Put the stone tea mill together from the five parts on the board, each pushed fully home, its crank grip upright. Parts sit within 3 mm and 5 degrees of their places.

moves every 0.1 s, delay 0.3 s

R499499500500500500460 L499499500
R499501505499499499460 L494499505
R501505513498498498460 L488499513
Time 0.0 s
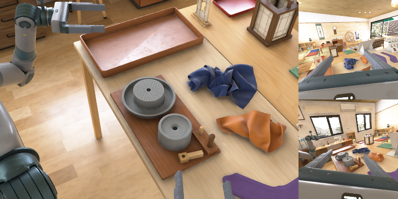C549 R538709360499507600594534499128e481765278 L461686505599507508509495401128e364760511

R503511525497496497460 L479499524
R505517537495494495460 L472500533
R507521546493492493473 L471500535
R508524550491490492500 L474499530
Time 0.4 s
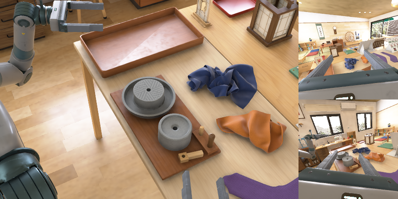C549 R538710363497508600595532500075e482765278 L459686508599507508509495401128e362759511

R509526552490489491500 L482499520
R510527553490489490500
R510527553489489490500e538486532 L496499504
R509527553489488490500
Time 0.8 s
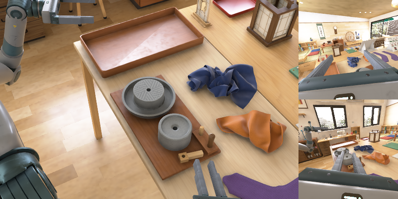C549 R540717377489516598596526507032e491762283 L451686518599507508508495400128e350759511

R509527553489488489500
R509526553489488489500
R510527552488488489500
R510527552488488489500
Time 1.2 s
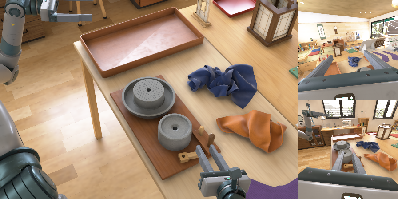C549 R544727396477530593597517518032e504757293 L449686521599507508509495401128e348759511

R510528552489489490500
R510528552490489490500e522487559
R508529549491490491500
R506529546492491491500
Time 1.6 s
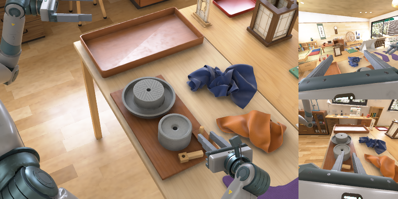C549 R548738417467547582594507534032e516751310 L449686521599507508509495401128e348759511

R504527537493493493500
R501523526495495494500
R500516515497497496500
hold
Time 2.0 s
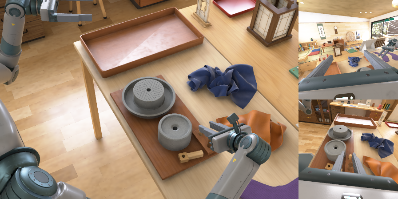C549 R551747432463557573590502544032e523747329 L449686521599507508509495401128e348759511

hold
hold
hold
hold
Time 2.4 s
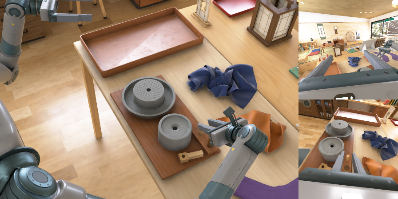C549 R551754440463563568587500548032e524746336 L449686521599507508509495401128e347759511

hold
hold
hold
R499498499 L499499498
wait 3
R497507503 L499498499
R496516507499500501500
R494525510
R494528511
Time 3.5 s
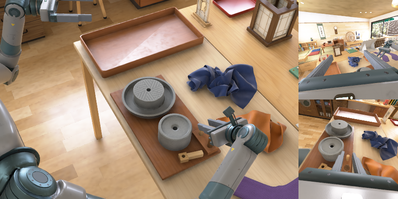C549 R551754440463563568588499548032e524746336 L449686521599507508509495401128e347759511

R494525510
R495519508
R497510504
R498504501
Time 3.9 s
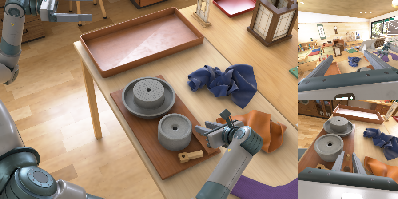C549 R550763443462563568588501548032e522749338 L449686521599507508509495401128e348759511

hold
hold
hold
R500499499500500500468
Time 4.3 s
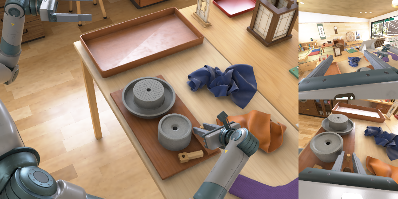C549 R549767445462563568588501548032e521751339 L448686521599507508509495401128e348759511

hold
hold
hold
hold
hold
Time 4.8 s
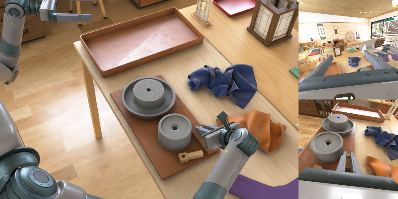C549 R549767445462563568588501548015e521751339 L448686521599507508509495401128e348759511

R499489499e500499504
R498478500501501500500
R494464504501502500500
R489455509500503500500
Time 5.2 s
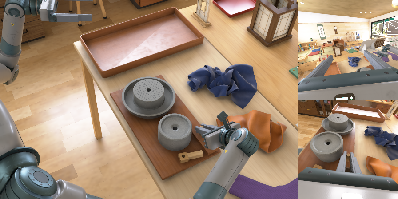C549 R549767445462563568588501548015e521751339 L448686521599507508509495401128e348759511

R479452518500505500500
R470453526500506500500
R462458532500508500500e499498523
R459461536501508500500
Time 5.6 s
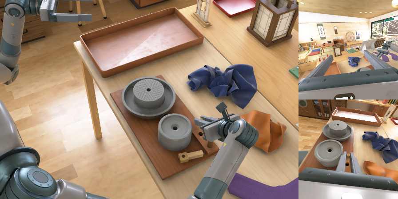C549 R547754447464563569589500546016e522749340 L449686520599507508509495401128e348759511

R456468538501509500500
R455474540501509500500
R453483541501509500500e490505536
R452492542501509500500e485509539
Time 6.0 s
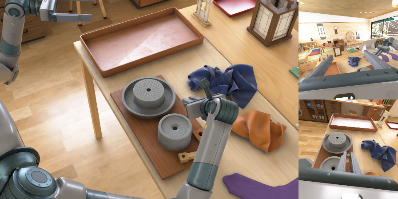C549 R534740459471563572593500537015e523746347 L448686521599507508509495401128e347759511

R451502543501509500500e480513538
R453510542501509500500e477515536
R456518538501508500500e475518532
R462523533501506500500e475520526
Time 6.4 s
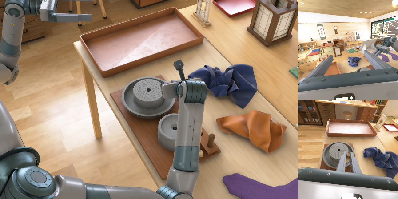C549 R517735474480563575597500526015e520748359 L448686521599507508509495401128e348759511

R473525523500505500500 L500499498
R484524512500503500500
R493516504
hold
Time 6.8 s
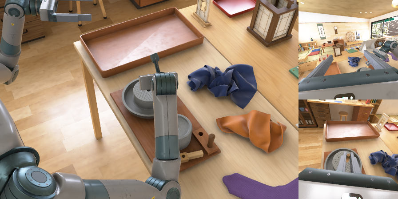C549 R503742487487563577599500517015e511754371 L448686521599507508509494401128e348759511

hold
hold
hold
hold
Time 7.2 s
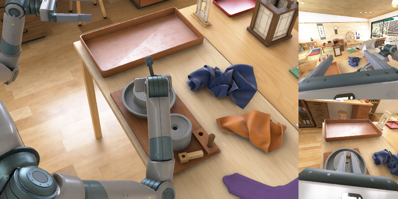C549 R500747490488563577599500515015e507758372 L448686521599507508509495401128e348759512

hold
R500500498
R501502498
R501504498
R501505498
R500505498
R500506499
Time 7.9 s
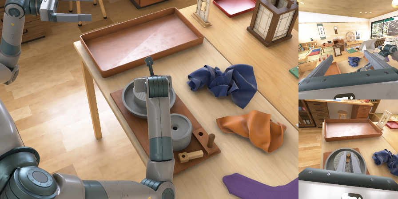C549 R500747490488563577599500515015e507758372 L448686521599507508509494401128e348759511

R500506499
R500506499
R500507498499501500500
R500507499
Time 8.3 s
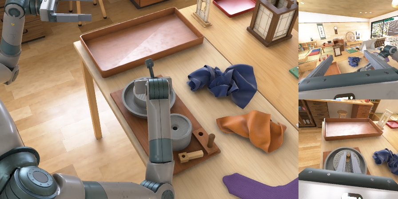C549 R500749489488563577599500515015e507759371 L448686521599507508509494401128e348759511

R500506499
R500506499
R500506498
R500506498
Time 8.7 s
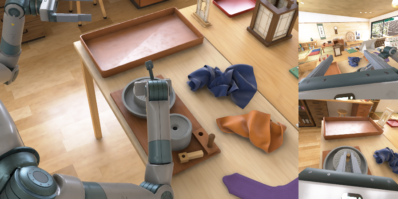C549 R500752490489563577599500515015e506760370 L448686521599507508509495401128e348759511

R500506499
R500506499
R500505499
hold
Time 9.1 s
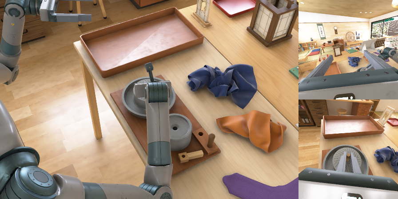C549 R500754489489564576599500514015e506761369 L448686521599507508509494401128e348759511

hold
R500500499500500500500
hold
hold
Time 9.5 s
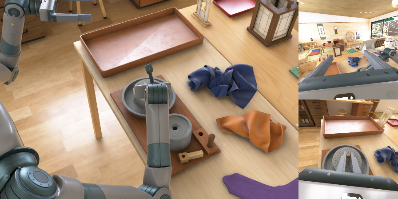C549 R500755490489563577599500514015e505762368 L448686520599507508509495401128e348759511

hold
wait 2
R500500499499500500517
hold
hold
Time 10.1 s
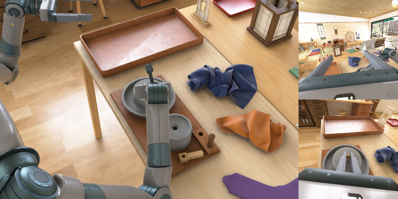C549 R500755490489563577599500514015e505762368 L448686521599507508509494401128e348759511

hold
hold
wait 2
R500489495501499500500
R502479490501497500500
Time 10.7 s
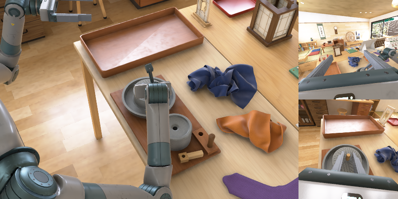C549 R500756490489564576599500515032e505761369 L448686521599507508509494401128e348759512

R509471478500494500500
R517469467500489500540
R525474456500485500540
R531480450500483500540e526481465
R534487446500481500540e522483463
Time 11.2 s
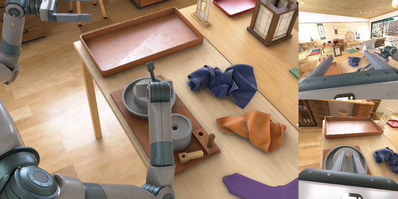C549 R501750487487563576598500518032e508759367 L448686521599507508509494401128e348759512

R535492445500480500540e519483465
R535498444500479500528e517483467
R535502444500480500500e515484470
R535508444499480500500e512485474
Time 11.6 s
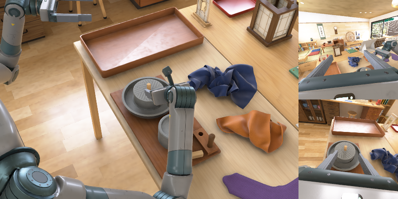C549 R511743470473564572593499536100e518752356 L448686521599507508509495401128e348759511

R535512446499481500500e510486478
R532517448499482500500e508488482
R527520454500485500500e509487481
R517522467500488500500e507489483
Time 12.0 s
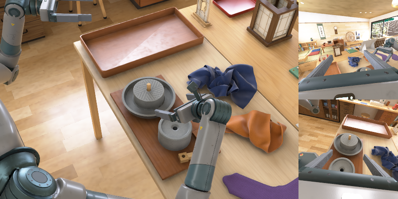C549 R522743453458564564583499555128e523747344 L448686521599507508509495401128e348759511

R507521481499492500500e504493489
R501514492
hold
hold
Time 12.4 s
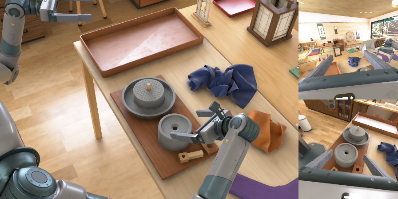C549 R534750435444563553569500573128e526742336 L449686520599507508509495401128e348759511

hold
hold
hold
hold
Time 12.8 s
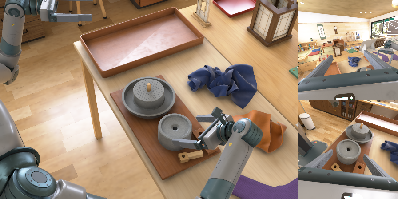C549 R535754433442564551566500575128e526742335 L449686520599507508509495401128e348759511

R494505504
R488512510
R482519515
R480522517
R479523517501500499500
R479522516
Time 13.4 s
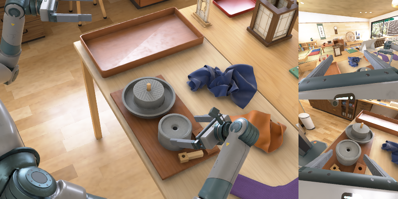C549 R533756435442564551566500575128e526743336 L449686520599507508509495401128e348759511

R483518513
R488513510500500500500
R493507505
R496503502
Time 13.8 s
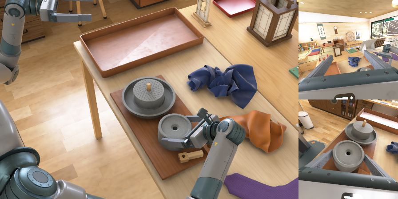C549 R525765441443564551566499575128e522748338 L449686521599507508509495401128e348759511

hold
hold
R499499499500500500481
hold
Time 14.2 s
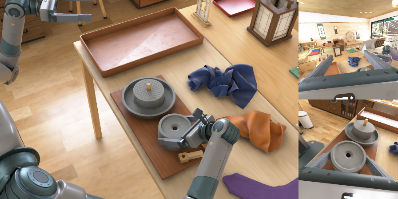C549 R523768444442564551566499575128e521750339 L449686521599507508509495401128e348759511

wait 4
R500496499
R500494499
R500490499
R500486499
R500482499
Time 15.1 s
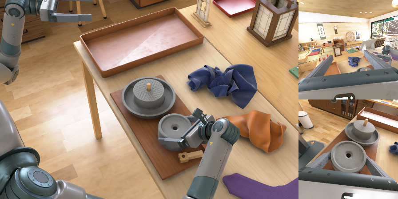C549 R523768444442564551566500575124e521751339 L449686521599507508509495401128e348759511

R499480499
R499482499
hold
hold
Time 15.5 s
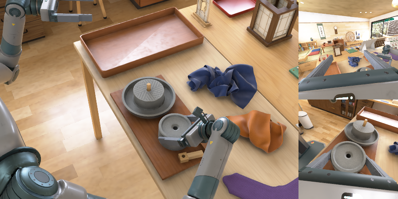C549 R523767444443565550566500575124e521750339 L449686521599507508509494401128e348759512

hold
hold
hold
hold
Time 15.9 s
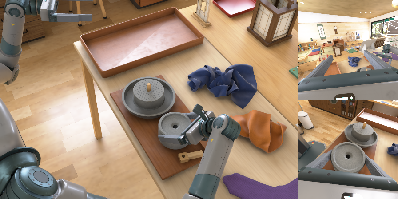C549 R523764444443565550566500575124e522749340 L449686521599507508509495401128e347759512

R499486499501502500500
R499478500501505500500
R498468505501511500500
R497460509501516501500
R494460514501519501500e500500499
R493464517501521502500e498503501
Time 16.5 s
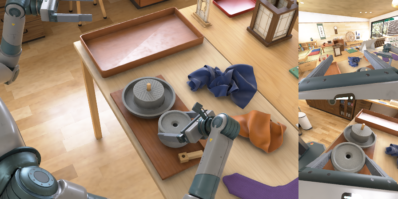C549 R523760444445565553569499573124e522748339 L449686521599507508509495401128e347759512

R491475521501522501500e497504504
R491474521500523500500
R491484522500523500500
R493490517500517500500
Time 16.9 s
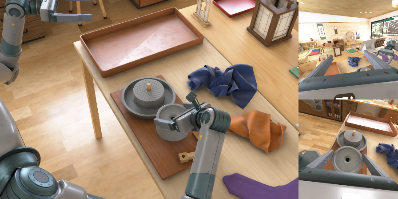C549 R521750449456564563582500558122e523748338 L449686520599507508509495401128e347759511

hold
hold
R499500499500501500500
hold
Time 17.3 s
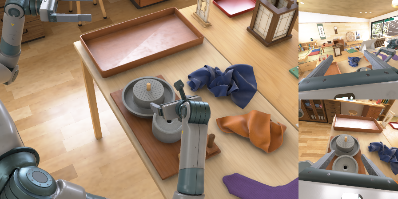C549 R518743456474564572594500535109e522748340 L448686520599507508509495401128e347759511

hold
hold
R501502494501500500519 L506504492500500502500
R502504488503501501500 L513511484500501504500
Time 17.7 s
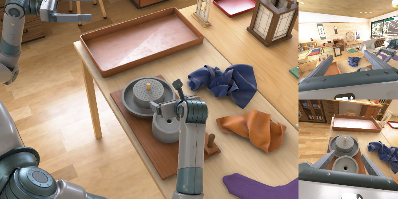C549 R518742457476564573595500532109e522748340 L449686521599507508509495401128e348759511

R503507481505502502500 L523519472501502508500
R504508476507502502500 L531525464501503512500
R505508472508503502500 L536530458501503515500
R506508470509503503500 L538533455501503516500
R506508470510504503500 L538534454501504518500
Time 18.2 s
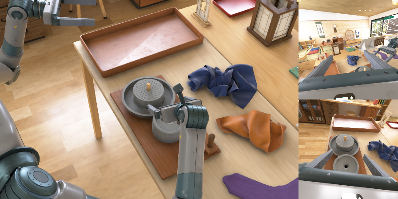C549 R518744454476562575595500531128e521751335 L453690516599511507508495400128e350758512

R506508470511504504500 L537534454501504519500e556486506
R506509470511504504500 L537534455502504520500e562485502
R506512471511503504500 L537535455502504520500
R505516475510503503500 L537534455502504520500
